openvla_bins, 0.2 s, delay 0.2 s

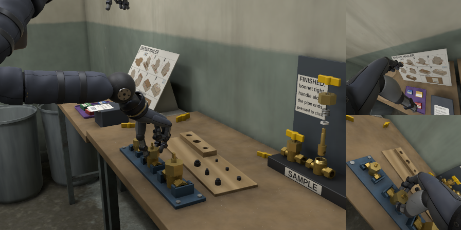R -56 94 1001, 2 95 30, 70 -23 67, 28, tips 15 26 124, 24 69 125, 7 69 125, -10 40 58, -21 40 53. L -214 -420 1431, 2 95 30, -48 27 -83, 96, tips 15 12 123, 21 -106 124, 4 -106 125, -13 -107 122, -28 -104 102. Base. Camera 448, -3 -95 -30

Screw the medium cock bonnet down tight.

128 128 128 128 128 128 85 128 121 129 129 132 129 128 132 129 128 127 128 128 127 129 128 128 128 128 128 128 255 128 128 128 128 128 128 128 128 128 128 128 128 128 128 128 128 128 128
